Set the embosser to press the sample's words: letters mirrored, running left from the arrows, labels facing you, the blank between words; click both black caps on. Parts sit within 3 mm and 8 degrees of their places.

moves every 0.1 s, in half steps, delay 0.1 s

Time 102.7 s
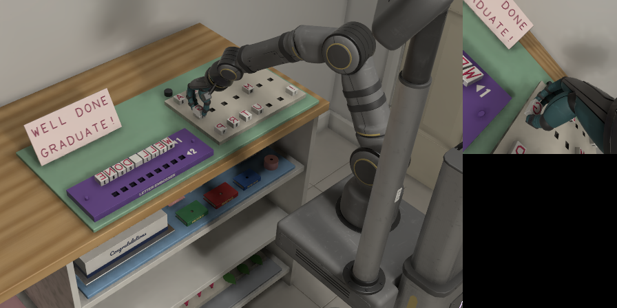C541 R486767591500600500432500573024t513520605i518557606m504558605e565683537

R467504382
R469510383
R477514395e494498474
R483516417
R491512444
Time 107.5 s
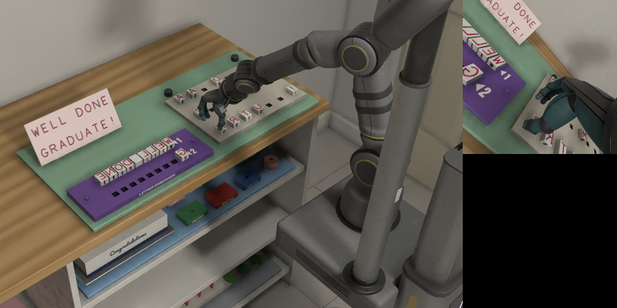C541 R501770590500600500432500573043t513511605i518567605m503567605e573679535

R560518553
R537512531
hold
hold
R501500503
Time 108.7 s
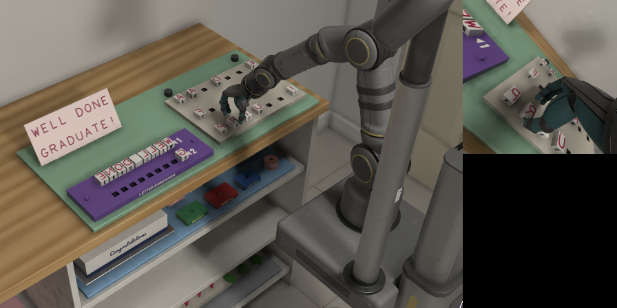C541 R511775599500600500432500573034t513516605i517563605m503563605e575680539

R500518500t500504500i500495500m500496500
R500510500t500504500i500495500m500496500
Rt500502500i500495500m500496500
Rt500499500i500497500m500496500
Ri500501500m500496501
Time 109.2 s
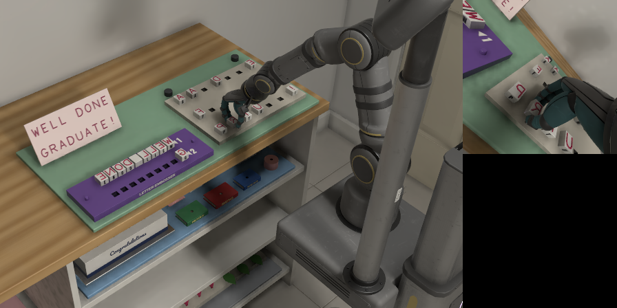C541 R510778599500600500432500573026t513519605i518557606m504558605e573681540

Ri500501500m500495501
Rt500504500i500497500m500501500
Rt500509499i500494499m500499499
Rt500510498i500493498m500499498
Rt500510498m500496499
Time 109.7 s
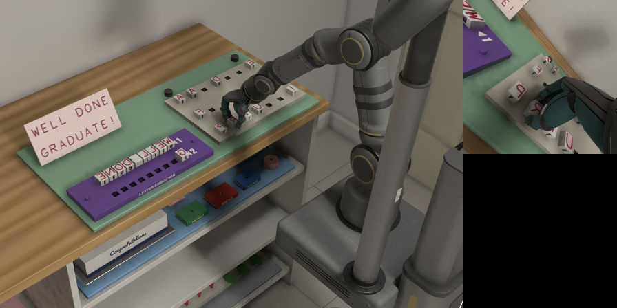C541 R510778599500600500432500573024t513519605i518556606m503557606e573681540

R500492500i500493499m500496499
R499478502t501509498
R494464498
R489454491
R471450477
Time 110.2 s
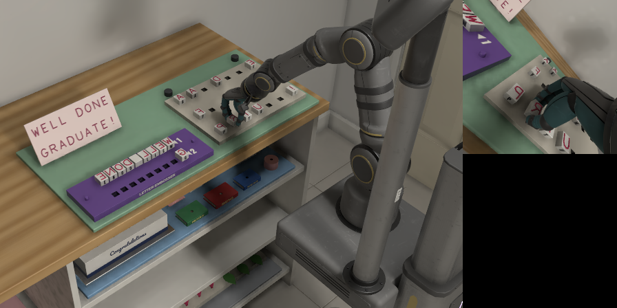C541 R510775598500600500432500573024t512519605i518555606m503556605e575680538

R450452460
R430464440
R420478428
R415490419
R415498413
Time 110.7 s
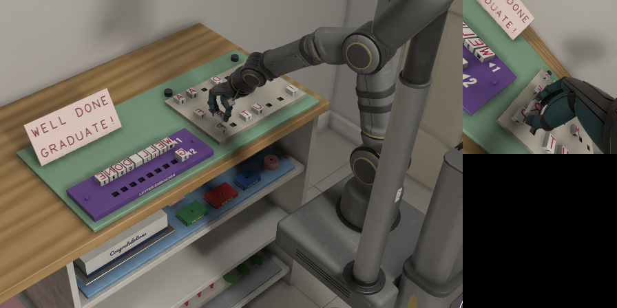C541 R498767588500600500432500573024t512519605i518555606m503556605e572679533

R417498409
R419500408
R424502408
R427510409499498502500
R439514418
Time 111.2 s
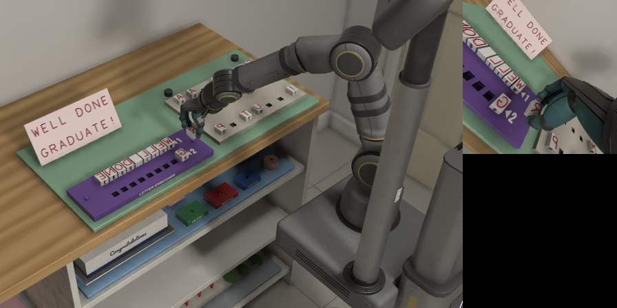C541 R482767570500600500432500573024t512519605i518555606m503556605e565681530

R453516435
R470512457t502510498i499494498
R485508479
R495504491
hold
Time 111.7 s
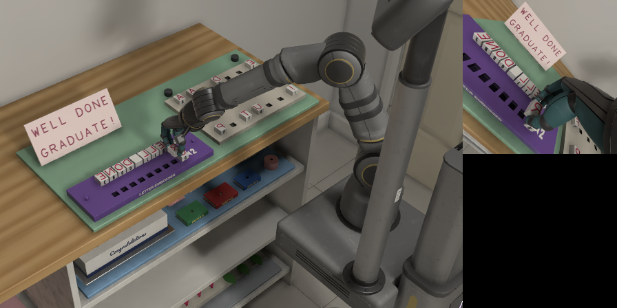C541 R474770559500600500431500573024t513519605i518556606m503556605e560683528

hold
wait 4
R503498503
hold
hold
R501500503
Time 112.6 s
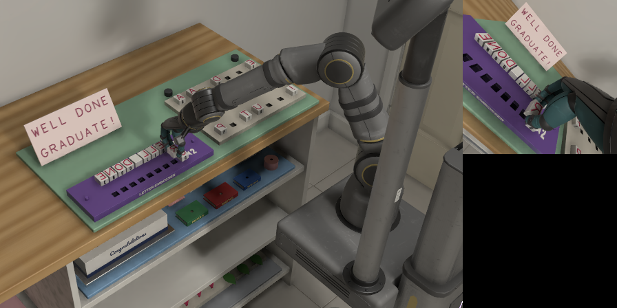C541 R474770559500600500431500572024t513519605i518556606m503556605e560683528

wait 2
R499502502
R499506502
R499510502
R498512504
R499514502
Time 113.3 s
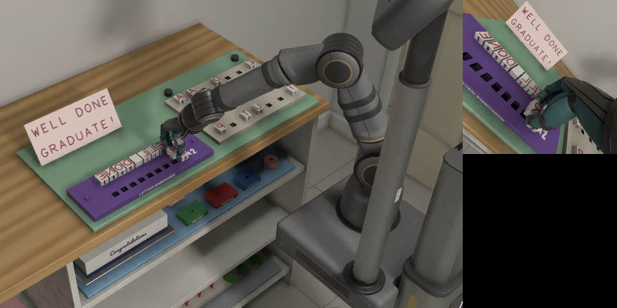C541 R474772559500600500431500573024t513519605i518556606m503556605e559683528

R499514502
R502514501t500509498m500496498
R502514501
R502514501
R501514503
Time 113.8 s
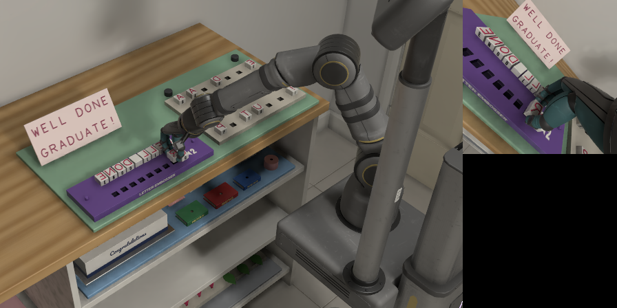C541 R474775559500600500431500572024t513519605i518555606m503555605e558684528

R501514503
R501514503
hold
R502506501
hold
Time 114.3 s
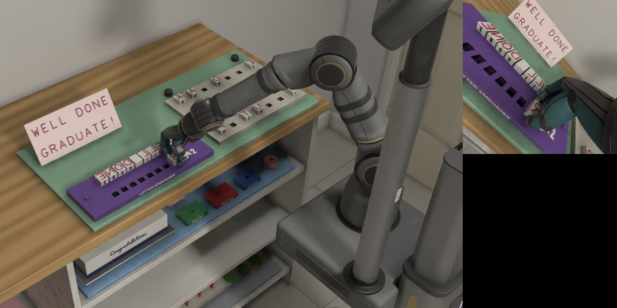C541 R474777559500600500431500572023t513519605i518555606m503555605e556685528

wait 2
R499500502t500505499i500497499m500498499
R499498502t500501500i500499500m500499500
Rt500499500i500501500m500501500
R501496503t500499500i500502500m500502500
R501484503t500498500i500503500m500503500
R500470504t500497500i500503500m500503500
R498456514t500493500i500509500m500508500
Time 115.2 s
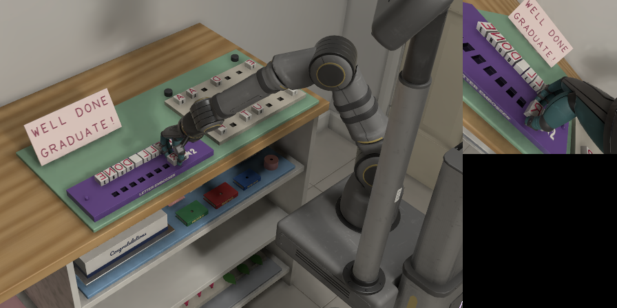C541 R473776559500600500431500573028t513517605i518558606m503558605e557684528

R497452533t500494500i500509500m500509500
R495462565t500496500
R492474596t500499500
R492488622
R493494638
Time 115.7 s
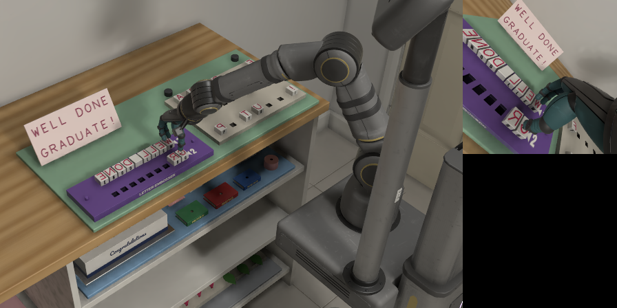C541 R472769570500600500431500573043t513511605i518567606m503567605e558685534

R498498646500502500500e486534576
R501500648
R504504647
R507510644
R509516640
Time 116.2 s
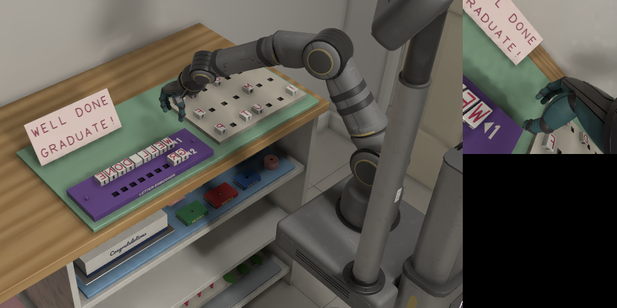C541 R472769599500600500432501573043t513511605i518567606m503567605e556693549

R511522630
R509522608
R509518582
R506512548
hold
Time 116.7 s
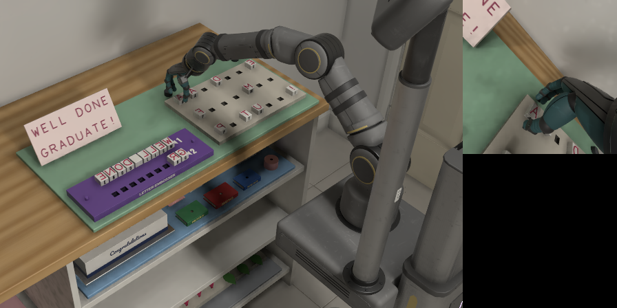C541 R474773621500600499432501573043t513511605i518567606m503567605e555703561

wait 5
R500498500
hold
hold
R501510498t500506500i500495500m500495500
R501522498
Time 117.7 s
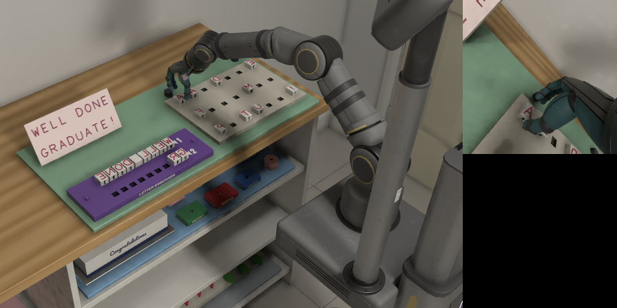C541 R474773623500600500432500573043t513511605i518567606m503567605e554703562

R501530498i500495500
R502528501t500505500i500494500m500495500
R502520501t500505499i500493499m500495500
Rt500505500i500494500m500495500
Rt500505500i500494500m500495500
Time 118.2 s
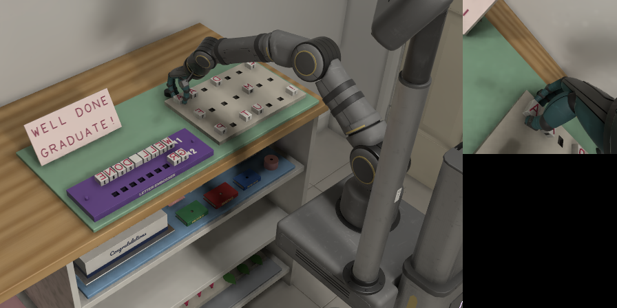C541 R474778623500600500432500573027t513519605i518558605m503559605e553705562

Rt500499500i500499500m500495500
Rt500501499i500498499m501500500
Rt500507498i500496498m500500499
Rt501510498i500494499m500500499
Ri500495499m500498499
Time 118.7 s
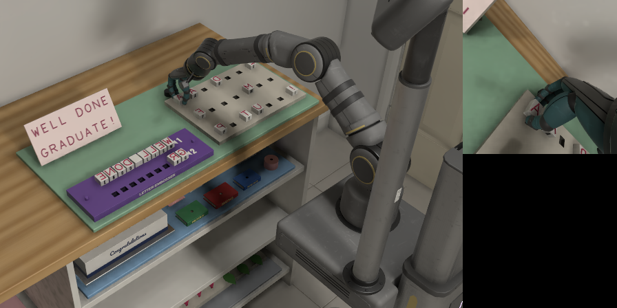C541 R474778623500600500432500573025t512519604i518556605m504557605e553705562

hold
hold
R500484500
R501470498
R498456488
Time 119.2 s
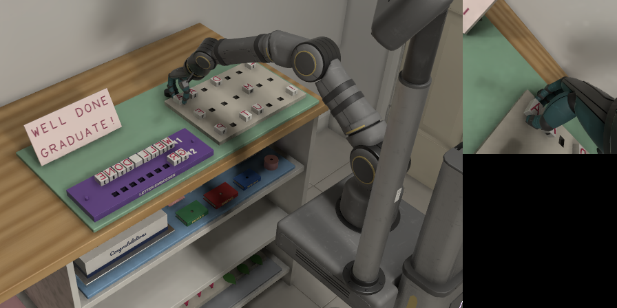C541 R474777623500600500432500573024t513520604i518557605m504558605e554704562

R496450474
R491452449
R488456424
R485470401
R484482387
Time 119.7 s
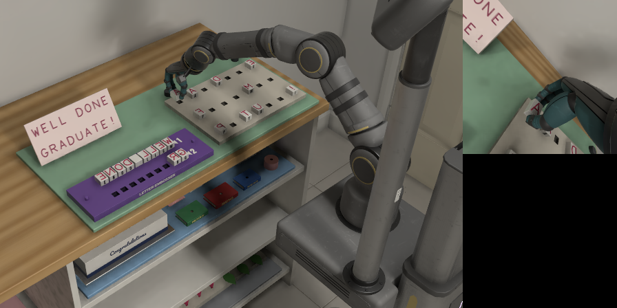C541 R472768612500600500432500573024t513520604i518557605m504558605e555697555

R485492379
R487496375
R489498370
R492500369
R494500368
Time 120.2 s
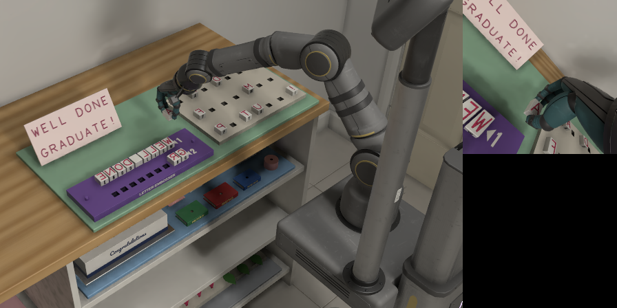C541 R469767586500600500432500573024t513520604i518557605m504558605e555689541

R496500368
R500506370
R504512376
R507516395
R508516423
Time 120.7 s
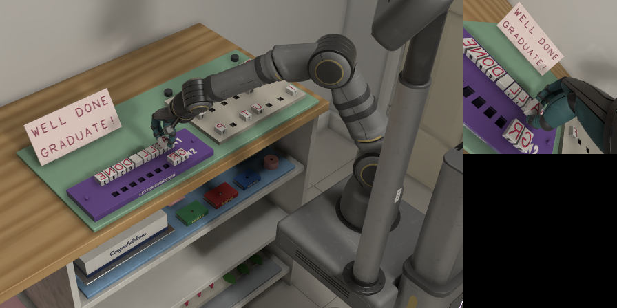C541 R468769560500600500432500573024t513520604i518557605m504558605e557685529

R506510455
hold
hold
hold
hold
R502502501
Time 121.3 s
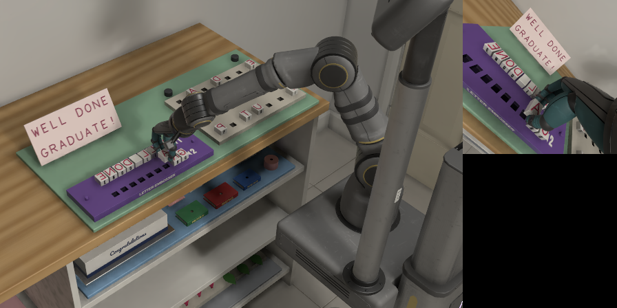C541 R469770555500600500432500573024t513520604i518557605m504558605e557685527

R502506501t502508499i499494499
R503510503
R503514503
R503514503e494504508
R501514503
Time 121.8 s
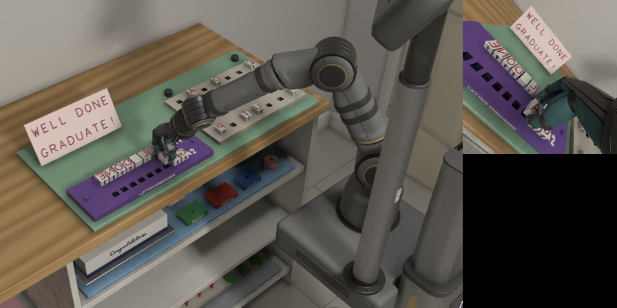C541 R469772555500600500432500573024t514520605i517557606m504557605e556685528

R501514503
R501514503
R502514501
R502514501
R502516501
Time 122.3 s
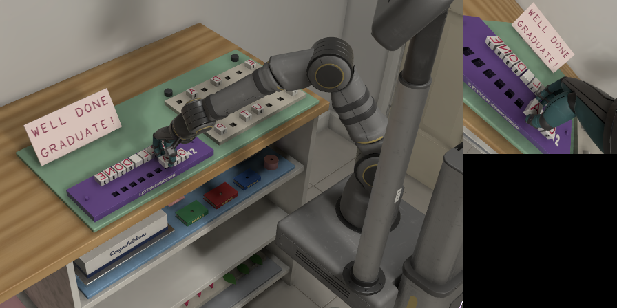C541 R469775555500600500432500573024t514520605i517557606m504557605e555686528

R501516503
hold
hold
hold
Rt500506499i500495499
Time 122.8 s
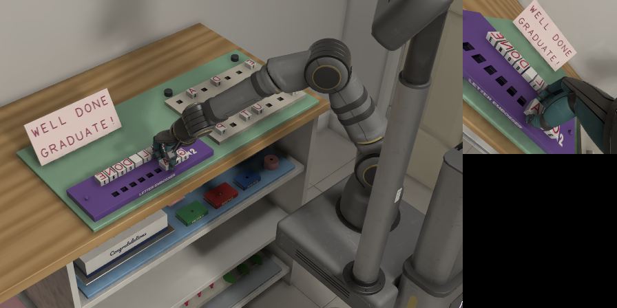C541 R469777555500600500432500573024t513520605i517557606m504557605e554686528

R500498500t500503500i500498500m500499500
Rt500499500i500501500m500501500
R500496500i500501500
R500484500t500498500i500502500m500502500
R501470503t501498500i500502500m500503500
R502456516t500496500i500505500m500505500
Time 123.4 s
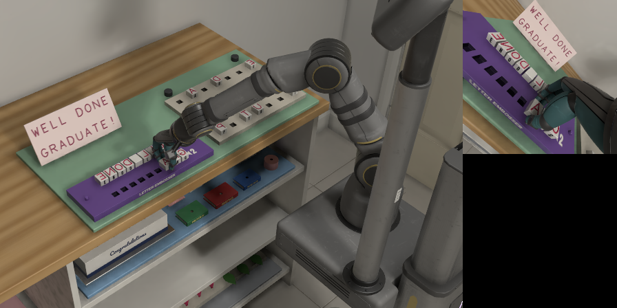C541 R469776555500600500432500573028t513519605i517559606m503559605e555686528

R504454532t500493499i500509499m500508500
R506462563i500507499m500506500
R509476593t500496500
R515488619
R522496635
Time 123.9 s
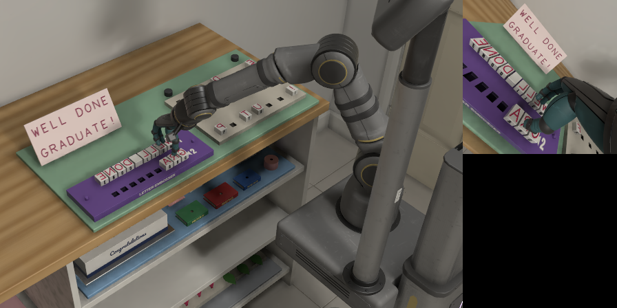C541 R470769565500600500432500573042t513512604i517567605m503567605e558685533

R528498642
R533498646
R538498644
R542498643
R546498640
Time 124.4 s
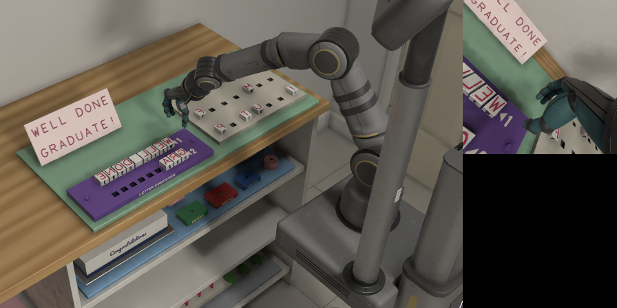C541 R476768593500600500432500573043t513512605i517567605m503567605e559688545

R549500637
R552500634
R556500632
R557504628
R559510624
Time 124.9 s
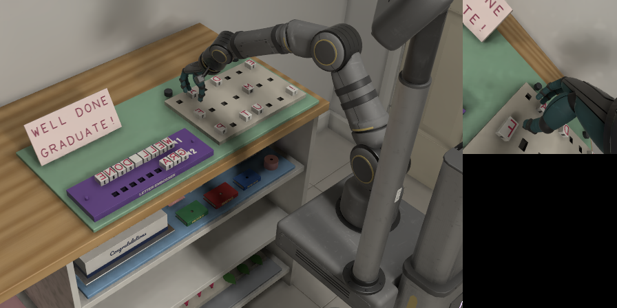C541 R486768620500600500432500573043t513512605i517567605m503567605e564694559

R557516617
R556522610
R547522589
R537518567
R521512539
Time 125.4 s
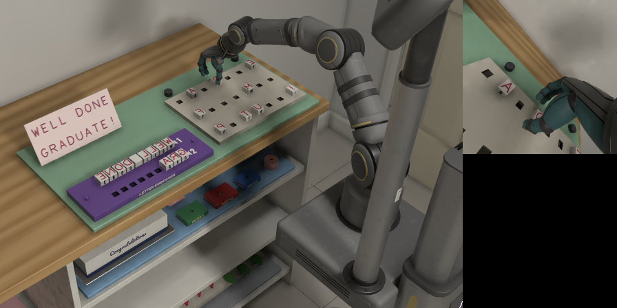C541 R497772642500600499432500573043t513512605i517567605m503567605e568704570

R509506519
hold
hold
hold
R501510498t500504500i500498500m500497500
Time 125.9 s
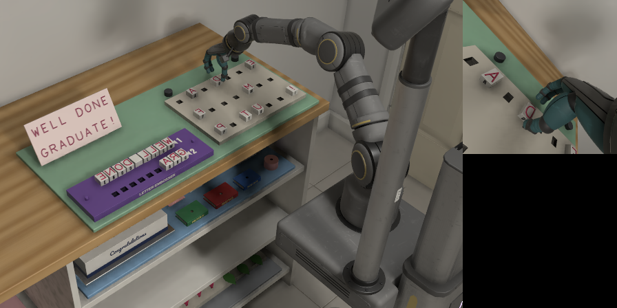C541 R499773645500600500432500573043t513512605i517567605m503567605e568705571

R501522498t500506500i500495500m500495500
R499528497t500506500
R501526498t500505500i500495500m500495500
R500518500t500505500i500496500m500495500
R500508500t500504500i500496500m500495500
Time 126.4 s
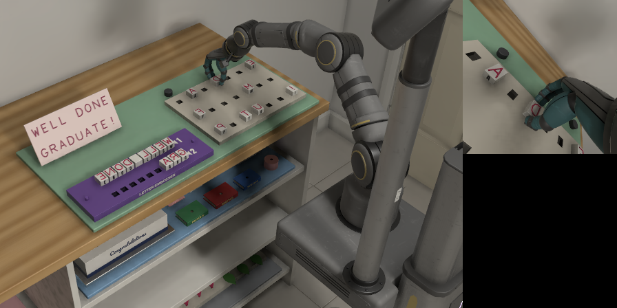C541 R499778645500600500432500573030t513518605i517561605m503560605e568706572

Rt500505500i500496500m500495500
Rt499500500i500496500m500495500
Ri500496500m500501500
Rt500503499i501500500m500499500
Rt501509498i500499499m500499499
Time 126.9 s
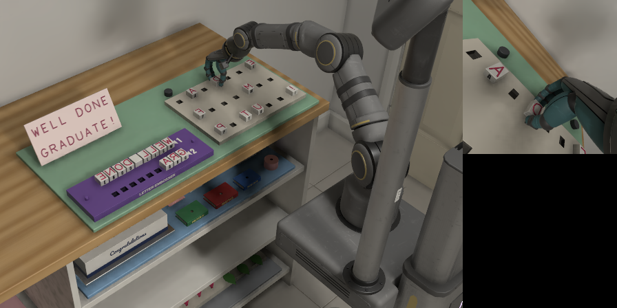C541 R499778645500600500432500573026t513519605i518557605m503558605e568706572

Rt501511498i500498499m500497499
Ri500496499
hold
R500492500t500508498m500496499
R500478500
R497462497
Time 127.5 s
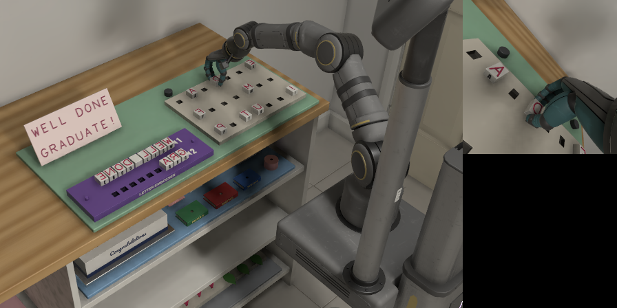C541 R499777645500600500432500573024t513521605i518558605m503558605e568706572

R492452488
R481452468
R468454446
R456464423
R448478407e485458453
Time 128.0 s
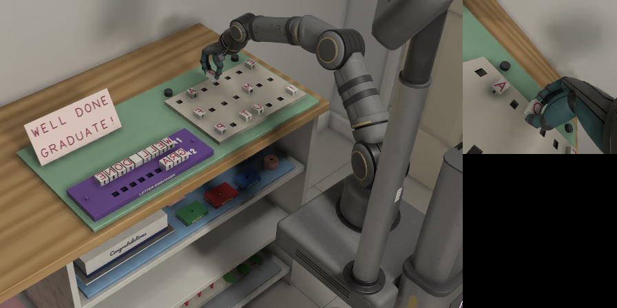C541 R494768638500600500432500573024t513521604i518558605m503558605e567700566

R444490394
R442496389
R442498385
R445500382
R447500378
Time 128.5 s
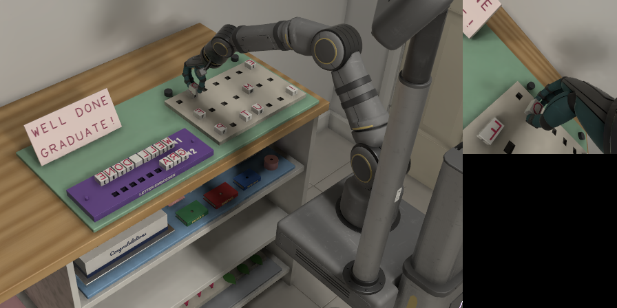C541 R482767616500600500432500573024t513521604i518558605m503558605e562693555

R448500374
R451498373
R454498370
R457498369
R462500367
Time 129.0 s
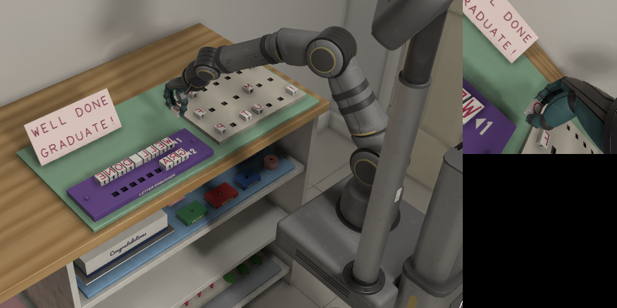C541 R472767590500600500432500573024t513521604i518558605m503558605e557688542

R467500367t501507498i499496499
R471500367
R475502368
R480510370
R485514385498498499500
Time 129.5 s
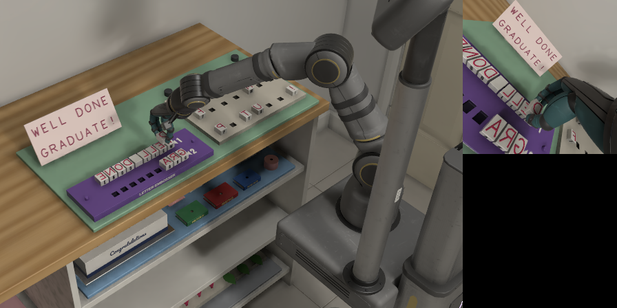C541 R466768563500600500432500573024t514521604i517558605m503557605e555686531

R492516410
R494512441
R498508469500500500500
hold
hold
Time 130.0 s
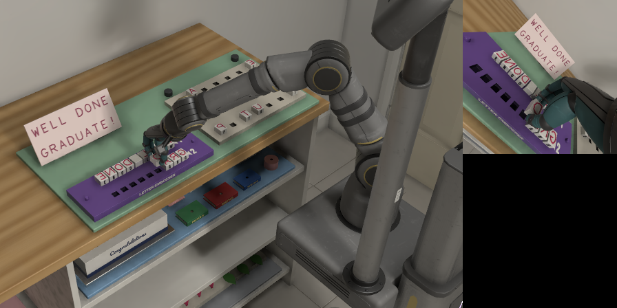C541 R464770550500600500431500573024t514521604i517558605m503557605e554686527

hold
hold
hold
hold
R503498503
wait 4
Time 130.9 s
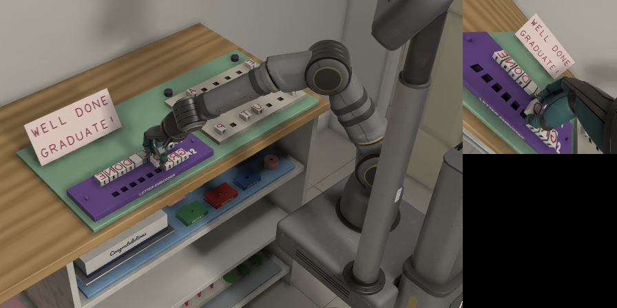C541 R465770550500600500431500573024t514521604i517558605m503557605e554686527

R501502503t499507499
R501506503
R500510504
R500514504
R501514503
R501514503
